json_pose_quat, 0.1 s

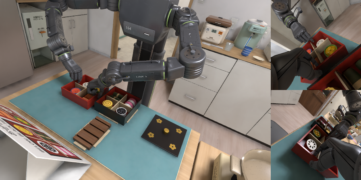R 428 -165 783, 0 0 -100, -1 100 0, 8, tips 13 25 104, 13 54 105, 5 37 62, -8 34 56, -18 33 50. L 457 -4 784, 0 -1 -100, -1 100 -1, 5, tips 13 -27 105, 13 -52 106, 6 -37 62, -8 -34 56, -18 -32 50. Base. Camera 927 381 1281, -75 -31 -59, -48 86 17
{"right": {"position": [0.428, -0.165, 0.783], "rotation": [0.001, 0.005, -1.000, 0.000], "gripper": 0.008, "thumb": [0.013, 0.025, 0.104], "index": [0.013, 0.054, 0.105], "middle": [0.005, 0.037, 0.062], "ring": [-0.008, 0.034, 0.056], "little": [-0.018, 0.033, 0.050]}, "left": {"position": [0.457, -0.004, 0.784], "rotation": [0.002, 0.004, -1.000, 0.003], "gripper": 0.005, "thumb": [0.013, -0.027, 0.105], "index": [0.013, -0.052, 0.106], "middle": [0.006, -0.037, 0.062], "ring": [-0.008, -0.034, 0.056], "little": [-0.018, -0.032, 0.050]}, "base": [0.000, 0.000, 0.000]}

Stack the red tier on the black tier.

{"right": {"gripper": 0.005, "thumb": [0.013, 0.028, 0.104], "index": [0.013, 0.050, 0.105], "middle": [0.005, 0.037, 0.063], "little": [-0.018, 0.033, 0.049]}, "left": {"gripper": 0.000, "thumb": [0.013, -0.033, 0.105], "index": [0.014, -0.046, 0.106]}}
